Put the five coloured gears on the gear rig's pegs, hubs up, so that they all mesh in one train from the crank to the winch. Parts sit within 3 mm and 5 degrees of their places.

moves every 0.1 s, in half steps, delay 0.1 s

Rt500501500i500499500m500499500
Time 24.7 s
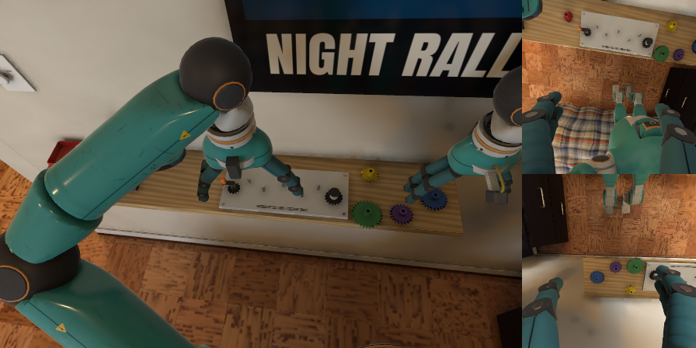C559 R569639320500600500400500505126t500425646i512574647m488574647e636595287 L483616314500600501600500495126t500575645i512426647m488426647e426589278

R497508507500498500500t500509500i500491500m500491500
R492520521500494500500t500512500i500488500m500488500
R486532533502492501500t500511499i500489499m500489499
R482540542503490499500t500508499i500490499m500490499
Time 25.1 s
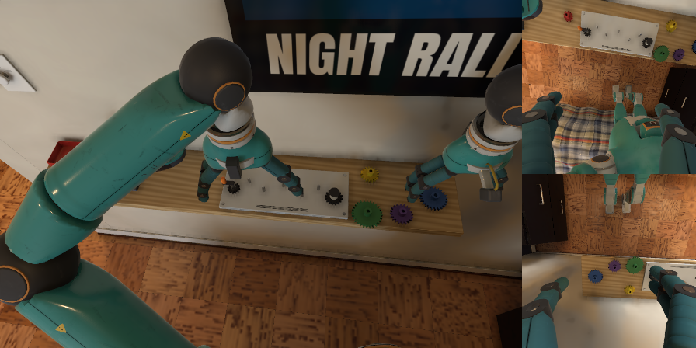C559 R568643324499600500400499502108t500437646i512562647m488562647e634597290 L483616314500600501600500495126t500575645i512426647m488426647e426589278

R480544546503488499500t500506500i500489500m500489500
R480546546502486501500t500506500i500488500m500488500
R482546547502486501500t500506500i500488500m500488500
R482544547504488500500t500507500i500488500m500488500e477518524
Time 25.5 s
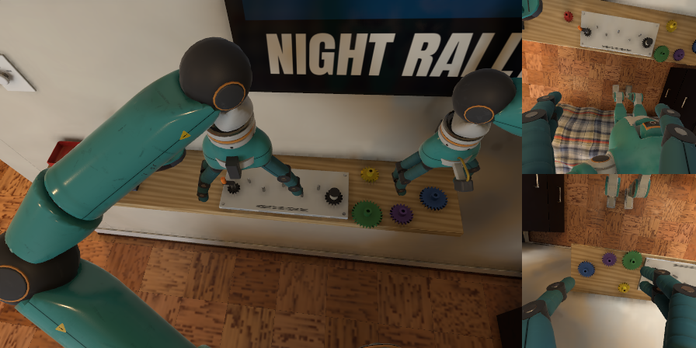C559 R563653335500600501400500492086t500445646i512548647m488548647e629602297 L483616314500600501600500495126t500575645i512426647m488426647e426589278

R480544546504488500500t500508500i500488500m500488500e473514523
R480544546502488501500t500509500i500488500m500488500
R480546546502488501500t500509500i500488500m500488500
R481546549504488500500t500509500i500488500m500488500
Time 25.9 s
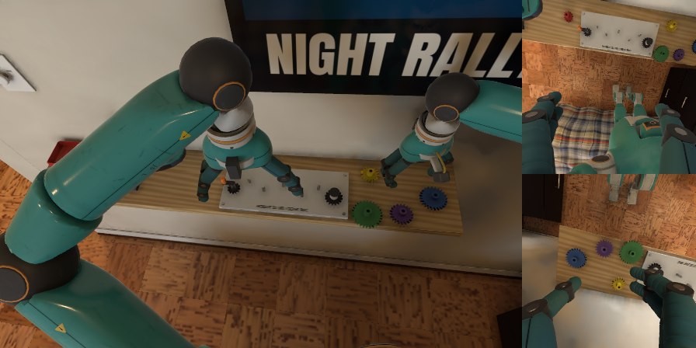C559 R559662345499600503401500483062t500455646i512534647m488534647e623607302 L483616314500600501600500495126t500575645i512426647m488426647e426589278

R480544546504488500500t500509500i500488500m500488500
R480544546502486501500t500512500i500495500m500495500
R480546546502486501500t500512500i500496500m500496500
R480546546504488502500t500512500
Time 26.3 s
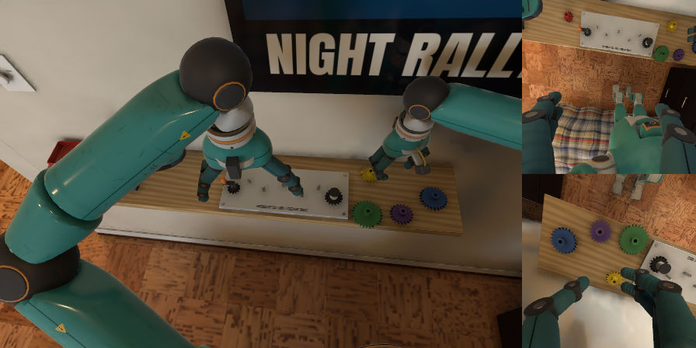C559 R555672355499600504404500473039t500468646i512524647m488524647e616614308 L483616314500600501600500495126t500575645i512426647m488426647e426589278

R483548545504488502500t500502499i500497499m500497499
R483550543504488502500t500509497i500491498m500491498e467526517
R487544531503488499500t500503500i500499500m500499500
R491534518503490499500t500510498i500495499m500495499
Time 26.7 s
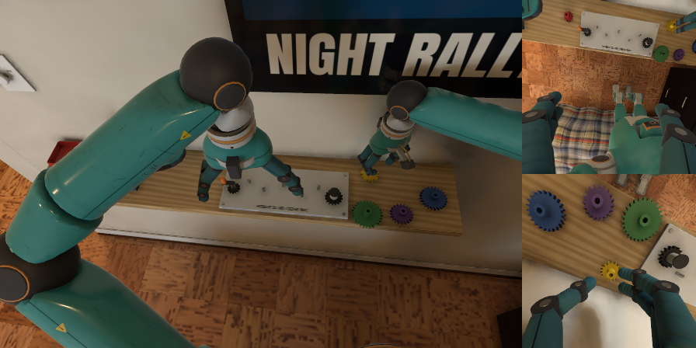C559 R551683364498600506407500464025t500477644i512518646m488518646e609620311 L483616314500600500600500495126t500575645i512426647m488426647e426589278

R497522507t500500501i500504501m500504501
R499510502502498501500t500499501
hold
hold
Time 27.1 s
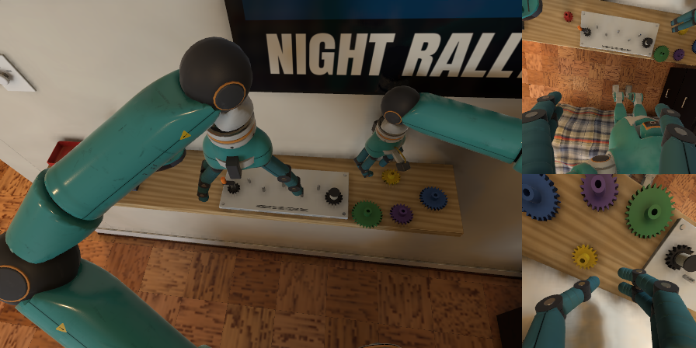C559 R551686365498600506408500462027t500477645i512521646m488521646e609622312 L483616314500600501600500495126t500575645i512426647m488426647e426589278

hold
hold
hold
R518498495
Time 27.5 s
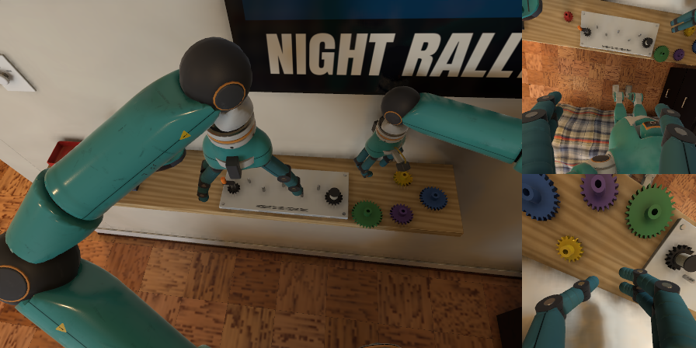C559 R551686365498600507407500462028t500477645i512522646m488522646e609622312 L483616314500600501600500495126t500575645i512426647m488426647e426589278

R536496491498500499500
R545494491
R542496491496500500500
R542498491
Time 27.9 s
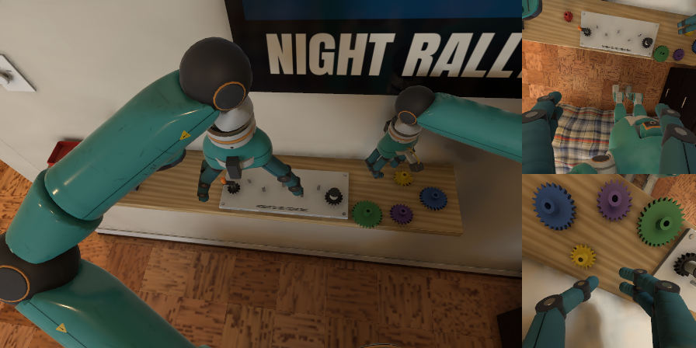C559 R559685363498600505407500462028t500477645i512522646m488522646e617621310 L483616314500600501600500495126t500575645i512426647m488426647e426589278

R540500491496500498500
R535502492
R528506493
R515506496e511496496
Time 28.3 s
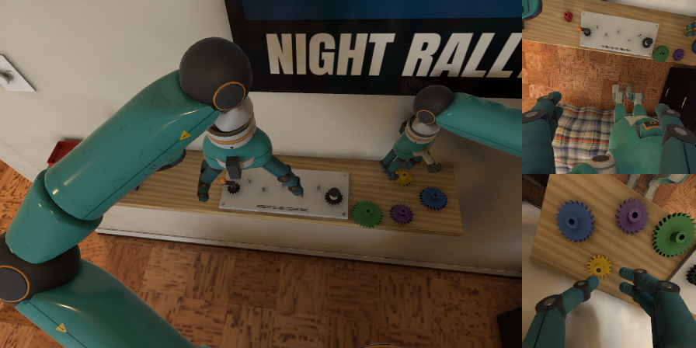C559 R567685361498600504407500462028t500477645i512522646m488522646e623622308 L483616314501600501600500495126t500575645i512426647m488426647e426589278

hold
hold
hold
R509508504
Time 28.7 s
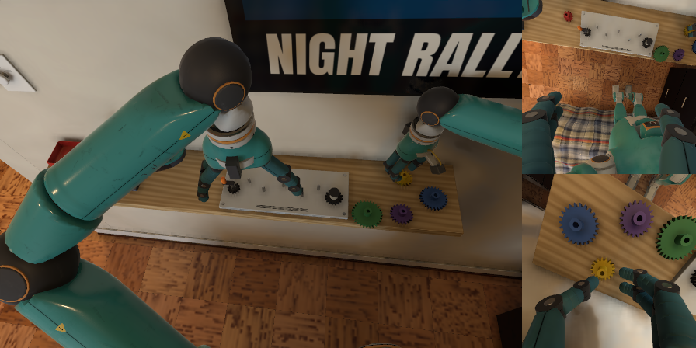C559 R567686361499600503407500462028t500477645i512522646m488522646e623621307 L483616314500600500600500495126t500575645i512426647m488426647e426589278

R516516508
R516520508
R511522505
R505524503
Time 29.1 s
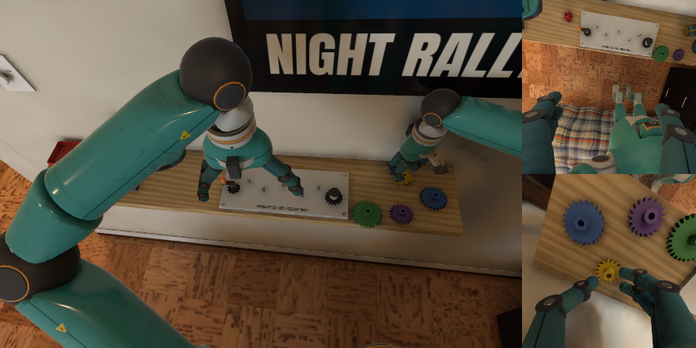C559 R570690362499600504407500462028t500477645i512522646m488522646e624623307 L483616314500600500600500495126t500575645i512426647m488426647e426589278

R502524501
R500520500
R500516500
hold
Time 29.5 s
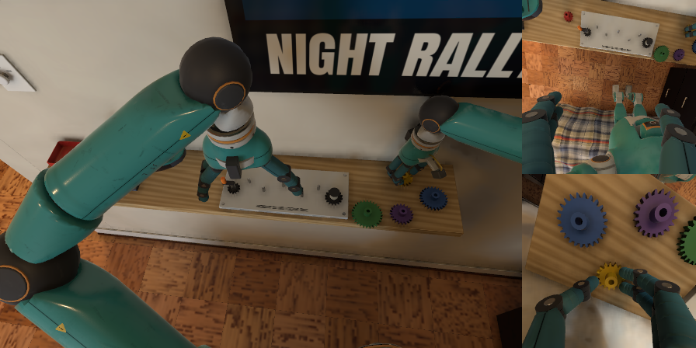C559 R571694363499600504407500462028t500477645i512522646m488522646e625625308 L483616314500600501600500495126t500575645i512426647m488426647e426589278

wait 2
Rt500504500i500497500m500496500
Rt500511500i500490500m500489500
Rt500503499i500498500m500497499
Rt500505498i500497499m500497499
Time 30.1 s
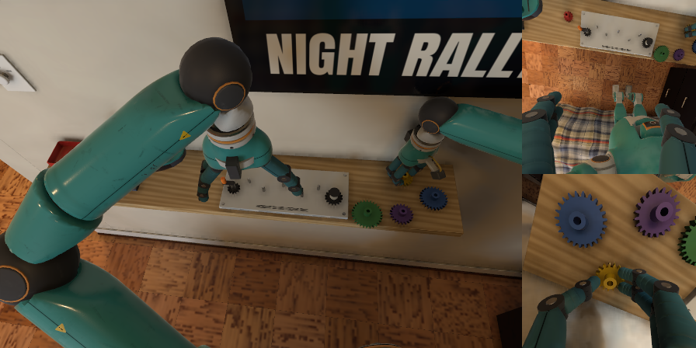C559 R571694363498600504407500462018t500482646i512518647m488516647e625626308 L483616314500600501600500495126t500575645i512426647m488426647e426589278

Rt500503498
Rt500505499i500495499m500496499
Rt500505499
Rt500505499i500495499m500496499
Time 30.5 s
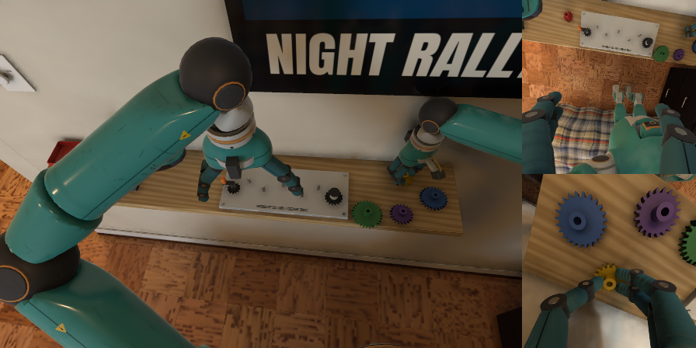C559 R571694363498600503407500462013t500485644i512516645m488514645e625626308 L483616314500600500600500495126t500575645i512426647m488426647e426589278

Ri500495499
Rt500505498i500494498m500497499
R500492500t500506497i500493498m500497499
R497480501t500507497i500492498m500496499
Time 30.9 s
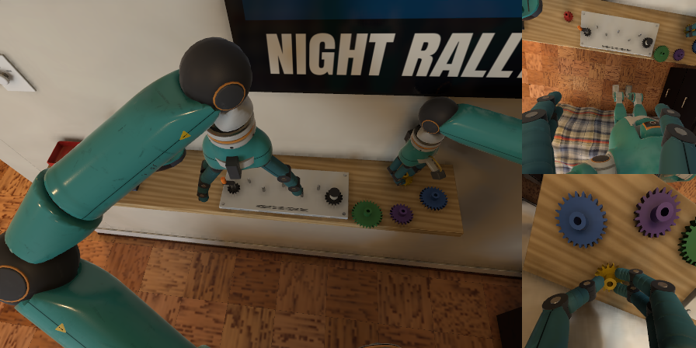C559 R571694362499600503407500462009t500487644i512513645m488513645e625625308 L483616314500600500600500495126t500575645i512426647m488426647e426589278

R491460500500494500500t500506498m500494498
R479446497500488500500e484468501
R452448494500484500500t500506498
R423458489500480500500m500494498
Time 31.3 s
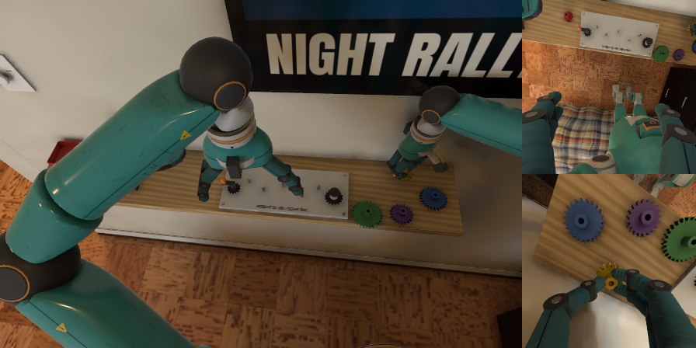C559 R565684362498600503411500455008t500488644i512511645m488513645e621620308 L483616314500600501600500495126t500575645i512426647m488426647e426589278

R407476486500478500500
R400492487500478500500
R400500487500478500500e422498518
R398500486500478500500
